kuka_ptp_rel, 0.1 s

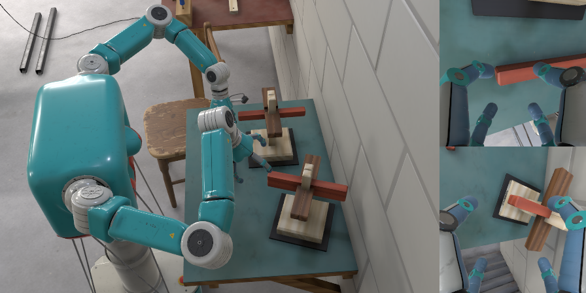R joints 81 57 -45 116 82 -100 124, 467 -182 309, 40 10 -91, 59 -78 18, 105, tips 0 -59 123, 59 0 124, 0 59 123, -59 0 123. L joints 82 63 -95 103 -73 50 -6, 448 204 62, -4 -36 -93, 61 -75 26, 65, tips 0 40 123, 37 0 123, 0 -38 123, -37 0 123. Torso joints 411. Base. Camera 304 -964 1252, 7 67 -74, 98 -19 -8

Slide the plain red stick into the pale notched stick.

R: GRIP(105.3)
L: PTP_REL {A1 0.02, A2 0.03, A3 0.02, A4 0.08, A5 -0.03, A6 0.00, A7 0.07}
L: GRIP(70.3)
